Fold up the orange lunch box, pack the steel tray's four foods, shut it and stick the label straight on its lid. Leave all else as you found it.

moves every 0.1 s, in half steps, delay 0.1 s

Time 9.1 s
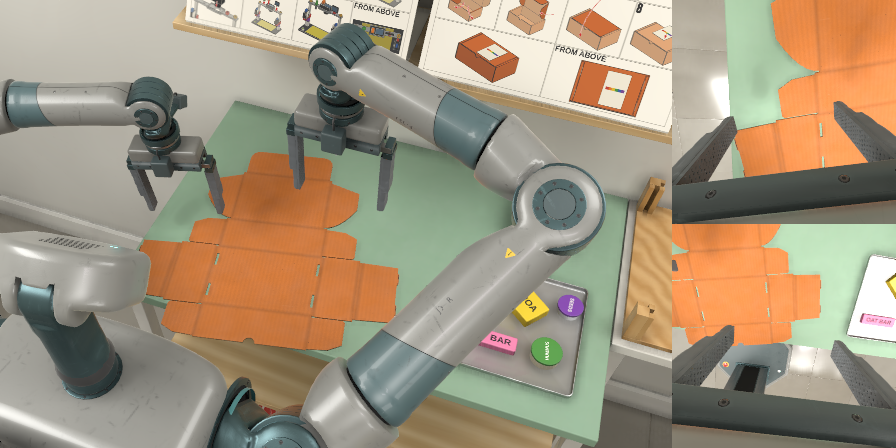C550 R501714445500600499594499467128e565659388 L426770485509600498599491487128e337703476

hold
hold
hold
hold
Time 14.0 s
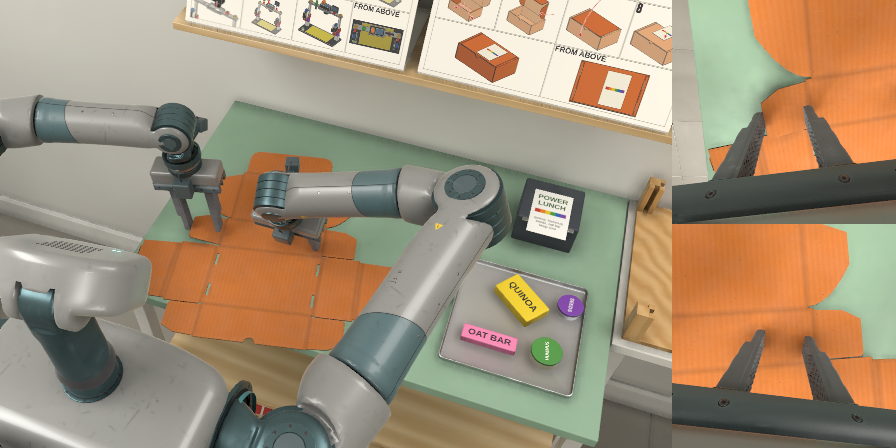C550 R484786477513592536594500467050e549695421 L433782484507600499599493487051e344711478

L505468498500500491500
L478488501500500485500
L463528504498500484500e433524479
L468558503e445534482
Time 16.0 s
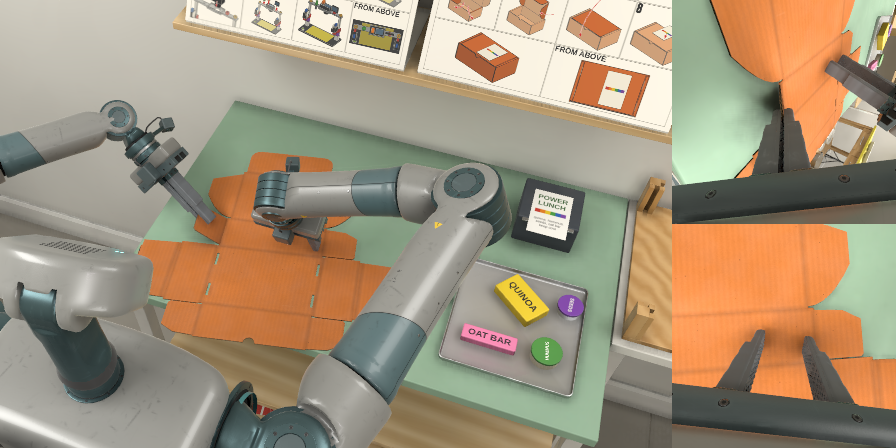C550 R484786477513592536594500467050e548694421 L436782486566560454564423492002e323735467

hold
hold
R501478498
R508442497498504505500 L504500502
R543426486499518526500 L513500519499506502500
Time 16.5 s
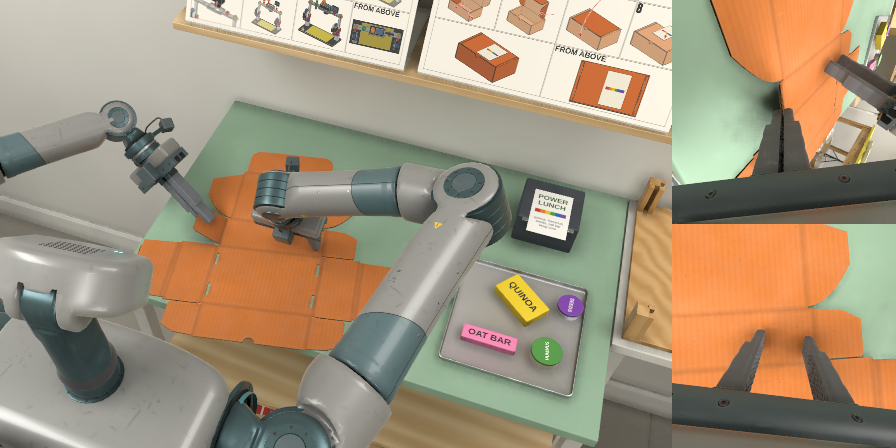C550 R484785477512593535594500467050e548694421 L436782486566559454563423491002e323736466

R585430472499536548500 L525500537499512502500
R620448461499550567500 L536500553501516503500e592498543
R633458461497556575520 L543500561501518503500e605496544
R628458467496558579500 L542500564501516503500e612492543
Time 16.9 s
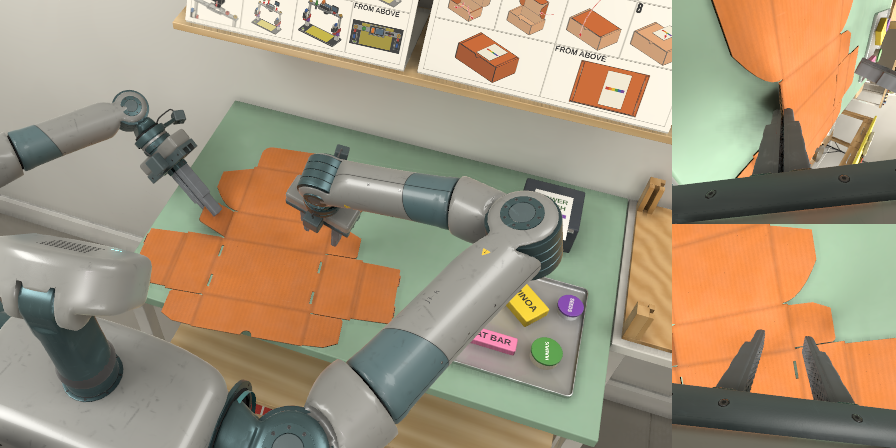C550 R497774473495594534583523449050e565692406 L440782492563559449562423488002e331736470

R615458477489560578500 L540500563501516503500
R588462489472562577500 L539502565502516501500
R560470498456562575500 L537500560504516500500
R537474505446560572500 L526494540522512494500
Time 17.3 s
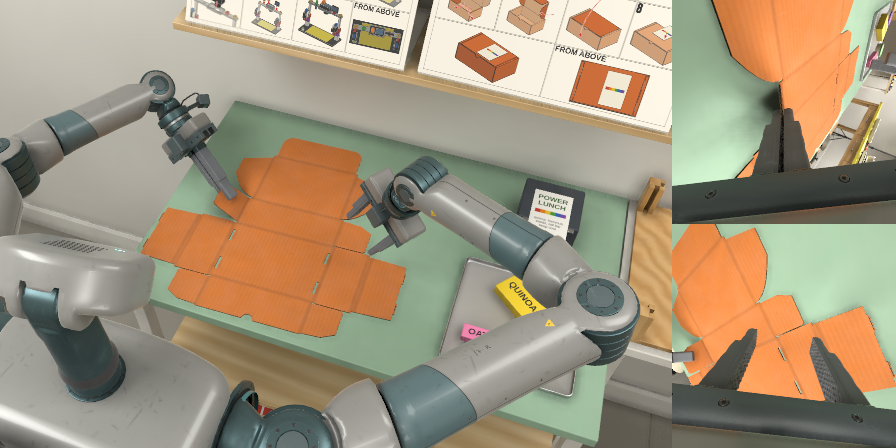C550 R514768469466588532545545423070e585701379 L446782503557559443561423481001e349735477

R524474511443556569500 L511486514542506488500
R516472514441554570500e496534514 L498480495564500480500e397484481
R514468517438556571500 L490478483573498473500e368488468
R518466523436558575500 L488480477578500471500e366492458
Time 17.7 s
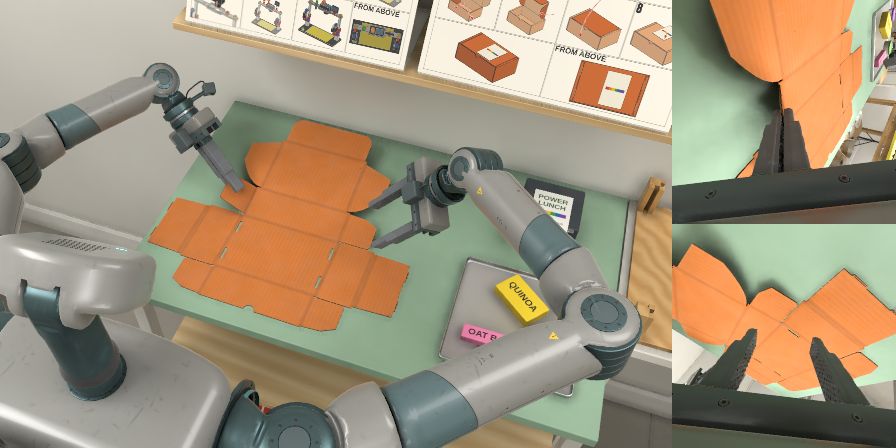C550 R519765471441578520501525403070e586707377 L449780506559567455555426462002e350733477

R521466527436558575500 L490482474578502471500e376494454
R519472521450546559500 L489486471580502472500e385498449
R511482514470528537500 L488488468579502474500e394508444
L487494466579502474500e401512441
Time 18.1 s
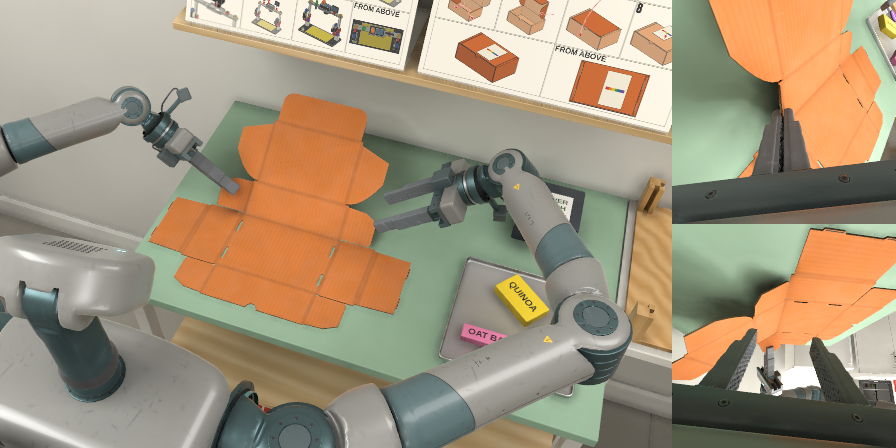C550 R522760475420557518470487406070e586713378 L448776502571569486545441433002e329731470

L486496463579504474500
L486500463578504478500
L487504461573504478500
R484508502 L491504465560504483500
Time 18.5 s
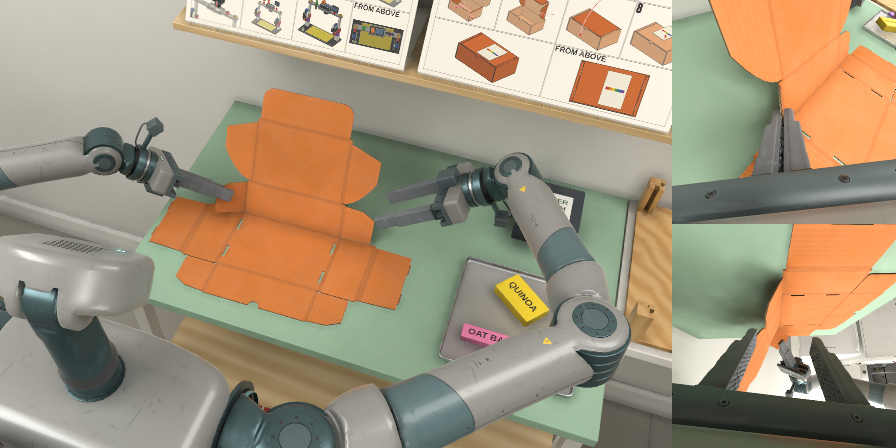C550 R523759475418554519467483407070e586715378 L446776498581556516538469413002e312734460

R452530509 L495504472539504491500
R418552516
R401566522
R392570522
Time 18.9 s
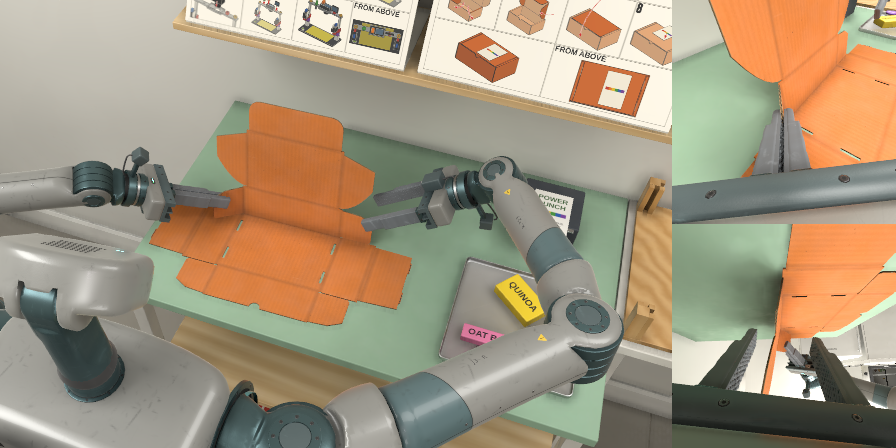C550 R515765477418554519467483407070e584716380 L445776495585546526536485408002e306739453

R392570522e468534552
R407560518500500500460e470526548
R439538510500500500460
R470518504500502500460
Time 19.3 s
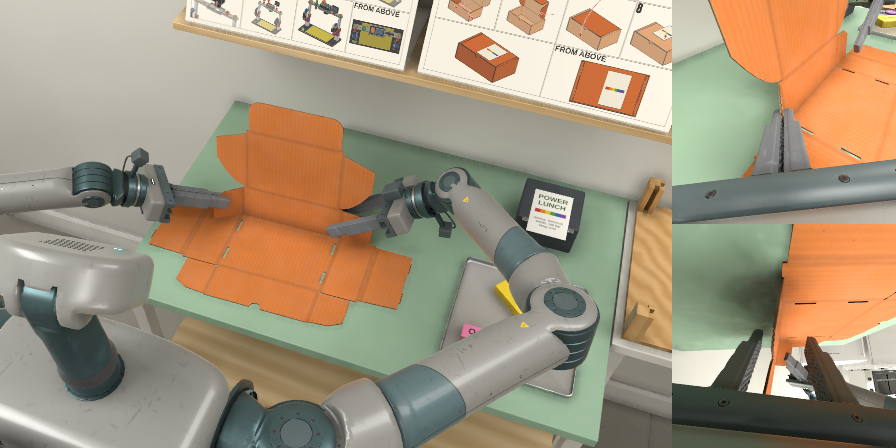C550 R498776481418554518468482407040e580722388 L445776495585546526536486408002e306739453

R491504500501502498470
hold
hold
hold
hold
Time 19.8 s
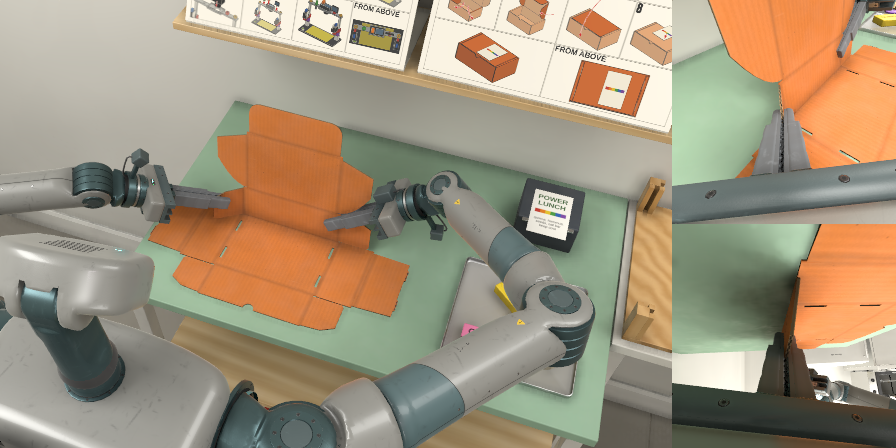C550 R496777482418554519467482407002e579722390 L445776495585546526535486407002e306739453

R499498497 L499500497500500504528
hold
hold
L502498496
L484488493500502500526
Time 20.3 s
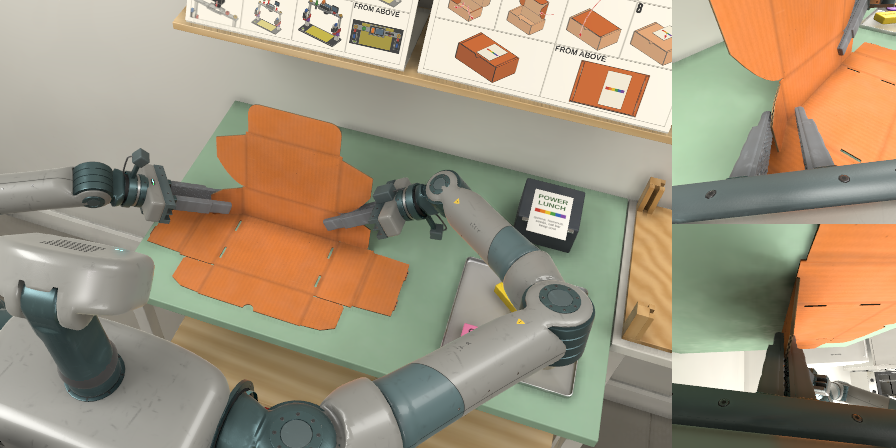C550 R496777482418554519467482407002e579722390 L445776495584547526536487408030e306739453

L446470485
L424464484500508500500
L435472489498516499500
L461486498498524499500
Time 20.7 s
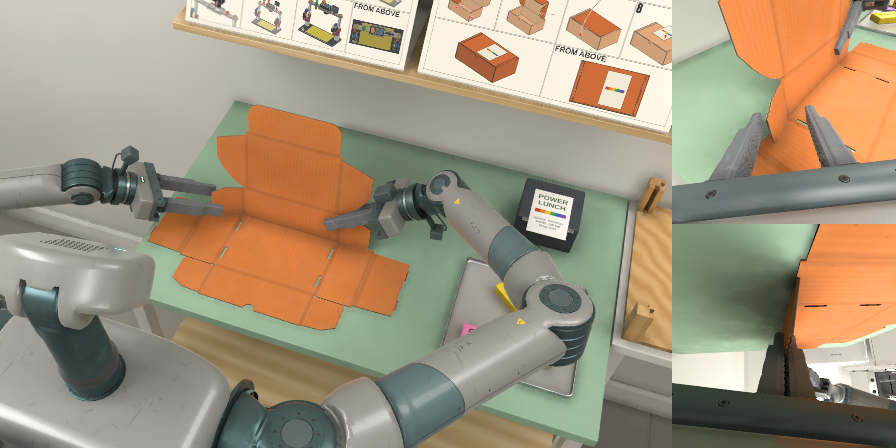C550 R496777482418554519467482407002e579722390 L438773493584548525534487407056e301734450

L483498508498528499500
L491500509498530499500e512520507
L493500506499530497500e518538508
L492500503499532497500e523550508
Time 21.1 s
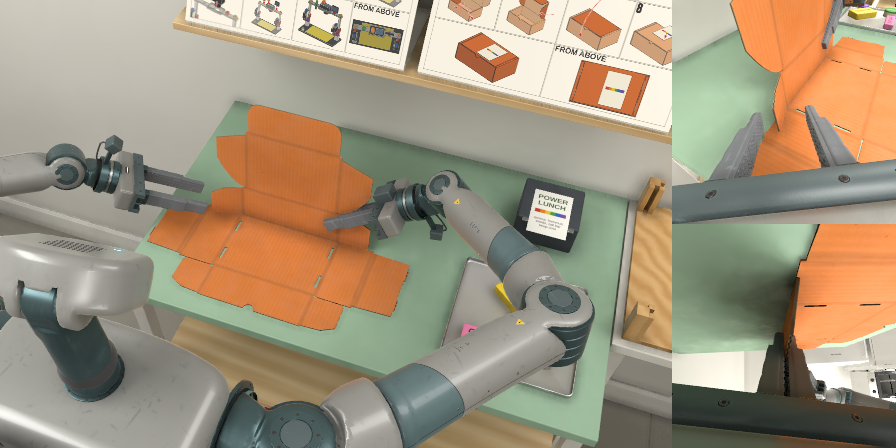C550 R496777481418554519467482407002e579722390 L433772494587548512521486403056e298730449

L489506510497544497500
L485512520496562498500
L486514537495570496500
L499516561496564494500
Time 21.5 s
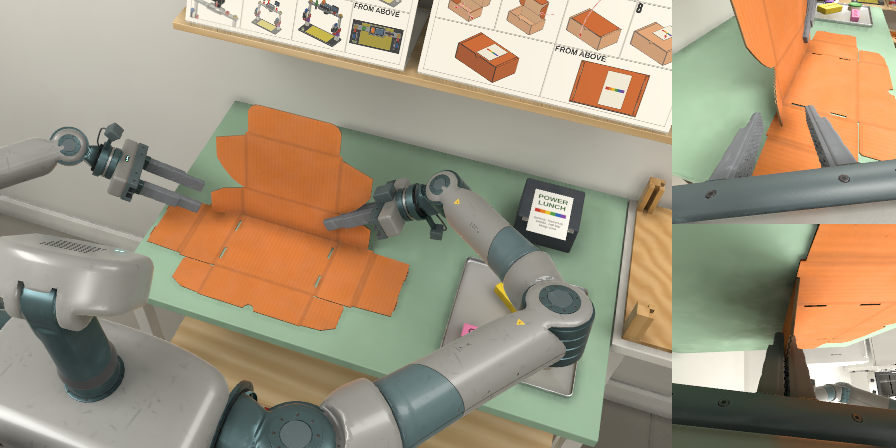C550 R496777481418554519467483407002e579722390 L431774496588548491498484401056e304738452

L517518584498548495500
L539520605e658514587
L567518586500512500500
L601510529
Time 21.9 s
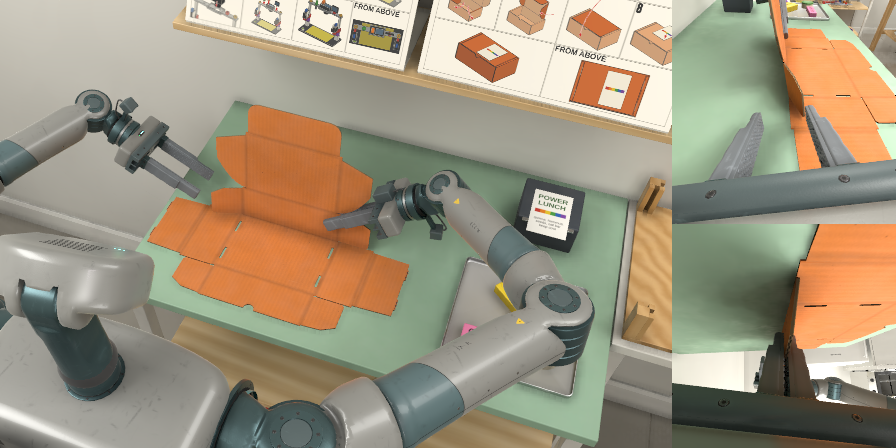C550 R496777482418554519467482407002e579722390 L433777509582544464468483407056e326745465

L601500468
L557490427e485504494
L518486414
L513486421
